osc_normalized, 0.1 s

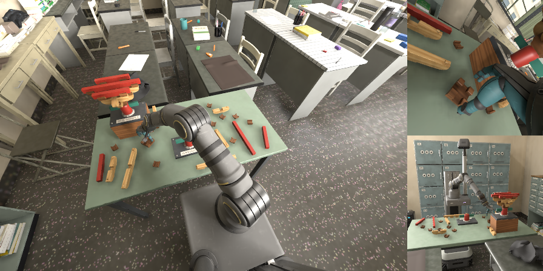R 558 312 77, 0 0 -100, 70 72 0, 72, tips 13 -3 104, 18 82 105, 3 82 105. Base. Head -17 55. Camera 9 139 766, 55 -17 -82, -30 -96 0

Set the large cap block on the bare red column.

[0.000, 0.001, -0.007, -0.003, 0.006, 0.001, -0.79, 0.000, 0.000, 0.000, 0.000, 0.000, 0.000, 0.000, 0.000, 0.000, 0.000, 0.000, 0.000, 0.000, 0.000]
